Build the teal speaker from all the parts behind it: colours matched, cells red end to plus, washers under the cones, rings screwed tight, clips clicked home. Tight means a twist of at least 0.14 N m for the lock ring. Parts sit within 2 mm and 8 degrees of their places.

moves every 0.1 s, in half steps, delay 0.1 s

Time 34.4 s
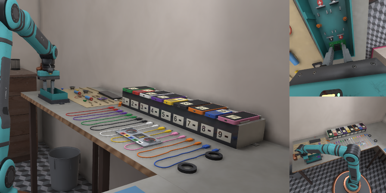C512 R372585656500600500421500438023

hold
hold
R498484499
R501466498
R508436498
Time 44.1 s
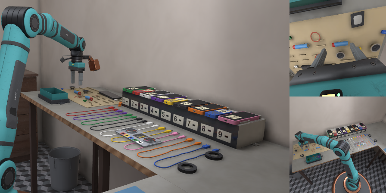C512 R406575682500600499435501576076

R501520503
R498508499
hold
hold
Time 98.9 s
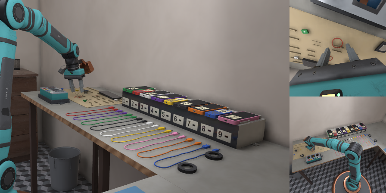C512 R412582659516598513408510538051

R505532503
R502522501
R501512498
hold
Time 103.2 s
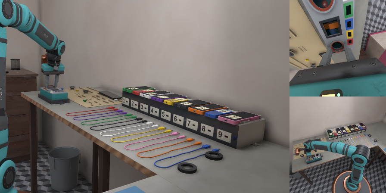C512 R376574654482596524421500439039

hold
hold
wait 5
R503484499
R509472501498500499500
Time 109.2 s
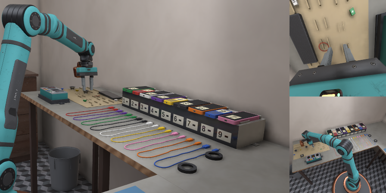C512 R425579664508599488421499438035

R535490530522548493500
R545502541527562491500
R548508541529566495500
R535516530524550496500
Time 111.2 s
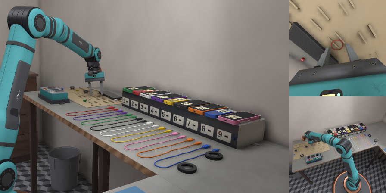C512 R436587674511599505402512486050

hold
R498498499498500499485
hold
hold
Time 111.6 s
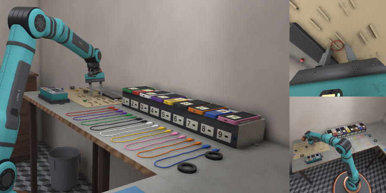C512 R437588674511599505402512486039

hold
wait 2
R498482496
R494466491502498501500
R473442475506490506500
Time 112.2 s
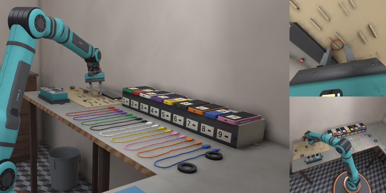C512 R436587674512599504402512486039

R450432456508484510500
R420438429512474515500
R402454412515468517500
R389466399519464519500
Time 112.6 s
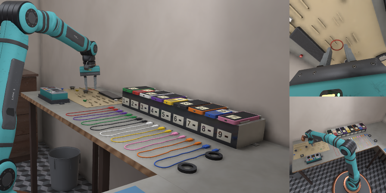C512 R429577668506599509403508478039

R385468399520462520500
R383470398522462521500
R386470400523462520500
R398474407522466517500
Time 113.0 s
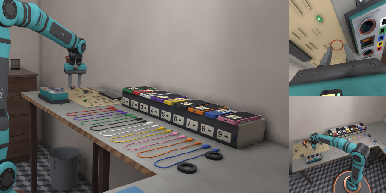C512 R407571648489597523412501453039

R414480423517472514500
R441498447512482510500
R465514470507490507500
R483516486
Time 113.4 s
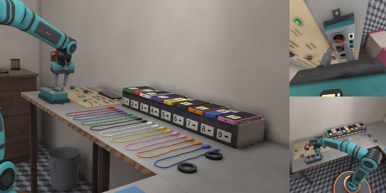C512 R393569635478593530420500440039

hold
R498498496
hold
hold
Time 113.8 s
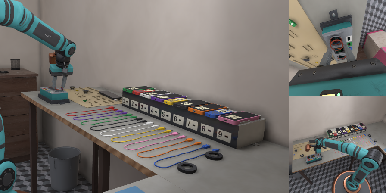C512 R391571634476592531421500439039

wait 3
R499508497497498498500
R499516497495498497500
R502518497
R503510495
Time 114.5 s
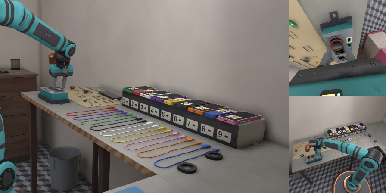C512 R391573634477593529421500439039

R502502494
hold
hold
hold
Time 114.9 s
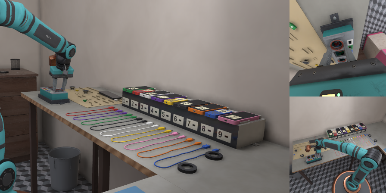C512 R392574633477593528421500439039

R499496497500500500510
R499496497500500500507
hold
hold
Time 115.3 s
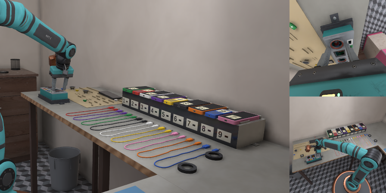C512 R392574633477593528421500439046

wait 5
R502484494
R505468492
R508456498498502499500
R511456512497506498504
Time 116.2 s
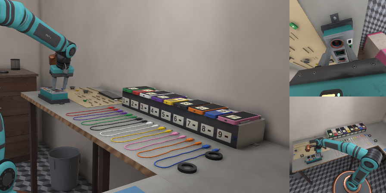C512 R392573633477593528421499438046

R519474544491512496500
R531494573486518496500
R543512607480526494500
R550516625477530492500
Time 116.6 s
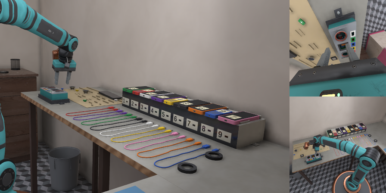C512 R396567639481595525417498444050

R555518636475534491500
R556516637476534489500
R556516637477536487500
R554516633480534487500
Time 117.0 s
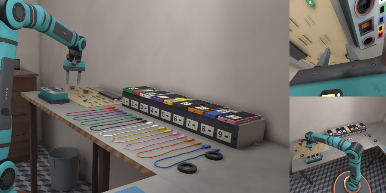C512 R406570663489599513408495462050

R550516621482532488500
R542516601486526489500
R527520568491518492500
R514524538496510495500
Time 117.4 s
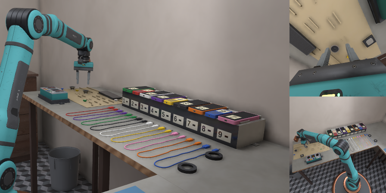C512 R415574686498600501402498482050

R506518513
hold
hold
hold
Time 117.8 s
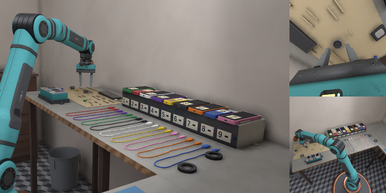C512 R417578691500600499401500487050

R499498497
hold
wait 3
R499508497
R499522497
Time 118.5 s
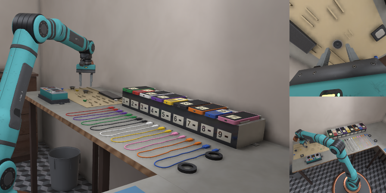C512 R417578691500600500401500486050

R499534497
R499534497
R499524497
R499512497
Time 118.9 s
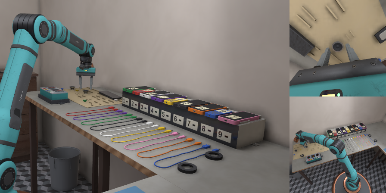C512 R417583691500600500401500486050

hold
hold
hold
R498496499500500500485
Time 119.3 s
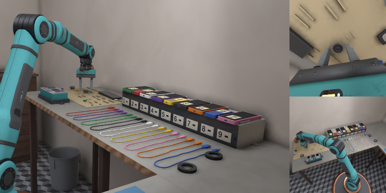C512 R417585691500600500401500486050

hold
hold
hold
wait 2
R498484496
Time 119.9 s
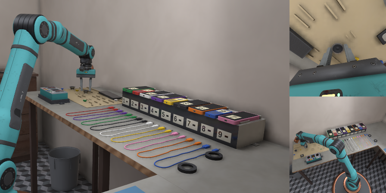C512 R417585691500600500401500486039

R492468490
R475452476501502498500
R453446458501506498500
R428448434500510500500
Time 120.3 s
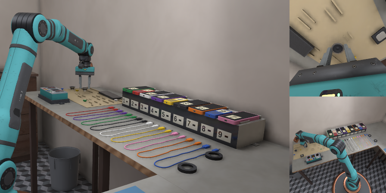C512 R416581690500600500401500487039

R409456417500512500500
R398460407500512500500
R395462405500512500500
R396462404499514502500
